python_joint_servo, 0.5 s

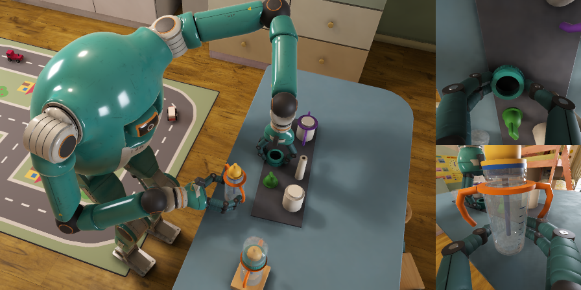R joints 21 12 -16 130 38 -49 66, 454 6 839, 63 74 -22, 76 -65 0, 51, tips 0 -34 145, 12 34 147, -12 34 147. L joints 120 68 -101 107 -82 68 70, 499 198 824, 1 1 -100, 99 16 1, 49, tips 0 33 145, 12 -33 146, -12 -33 146. Torso joints 391. Base. Camera 784 -602 1893, -34 54 -77, 84 54 0
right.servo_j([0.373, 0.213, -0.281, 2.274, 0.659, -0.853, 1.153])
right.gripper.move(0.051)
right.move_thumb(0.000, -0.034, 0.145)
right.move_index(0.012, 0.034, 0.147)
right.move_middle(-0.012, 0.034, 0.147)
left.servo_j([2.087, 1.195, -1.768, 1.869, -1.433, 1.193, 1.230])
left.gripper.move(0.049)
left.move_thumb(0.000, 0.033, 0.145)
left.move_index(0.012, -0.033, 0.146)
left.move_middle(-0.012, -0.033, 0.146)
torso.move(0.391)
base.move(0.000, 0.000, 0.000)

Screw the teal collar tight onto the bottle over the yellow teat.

right.servo_j([0.375, 0.213, -0.280, 2.276, 0.660, -0.853, 1.153])
right.gripper.move(0.036)
right.move_thumb(0.000, -0.006, 0.137)
right.move_index(0.012, 0.012, 0.141)
right.move_middle(-0.012, 0.012, 0.142)
left.servo_j([2.204, 1.178, -1.758, 1.880, -1.339, 1.271, 1.438])
left.gripper.move(0.034)
left.move_thumb(0.000, 0.006, 0.136)
left.move_index(0.012, -0.011, 0.141)
left.move_middle(-0.012, -0.011, 0.141)
